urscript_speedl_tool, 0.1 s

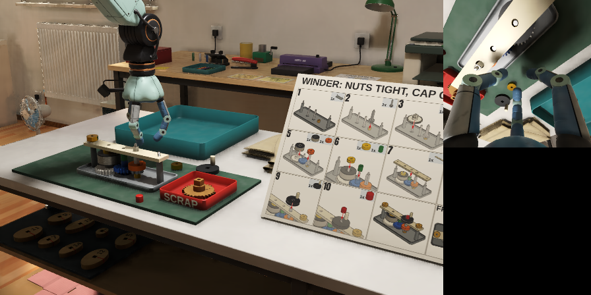R -188 368 1216, -1 100 -1, 30 1 95, 38, tips 0 -27 147, 23 13 146, -23 14 147. Base. Camera 460, 0 31 95, 100 1 0

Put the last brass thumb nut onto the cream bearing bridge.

speedl(in_tool([-0.186, 0.012, 0.085, -0.02, -0.01, -1.32]), a=5)
rq_move(187)
set_thumb([0.000, 0.000, 0.000])
set_index([0.000, 0.000, 0.000])
set_middle([0.000, 0.000, 0.000])
set_base([0.000, 0.000, 0.00])
